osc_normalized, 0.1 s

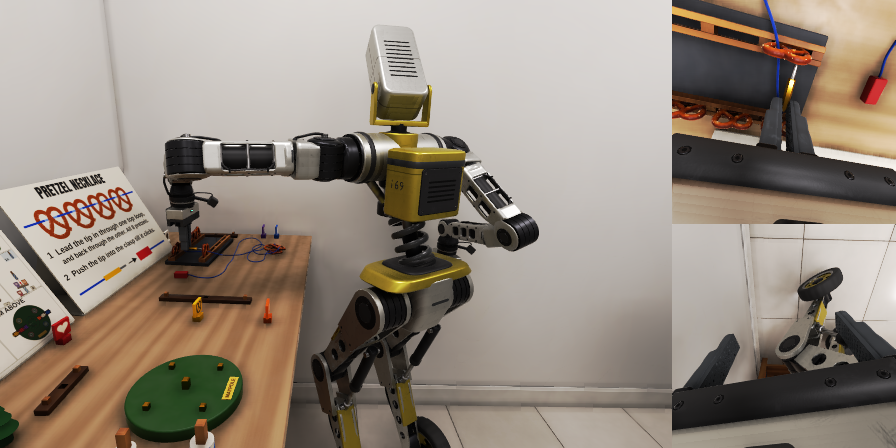R 80 -302 661, 0 -2 -100, -96 30 0, 110. L 396 480 833, 0 0 -100, -82 58 0, 7. Base. Camera -709 678 1208, 80 -53 -27, -54 -84 4

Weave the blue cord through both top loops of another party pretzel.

[0.000, 0.000, 0.000, 0.000, 0.000, 0.000, -1.00, -0.025, -0.033, -0.006, 0.000, 0.000, 0.000, 1.00, 0.000, 0.000, 0.000]
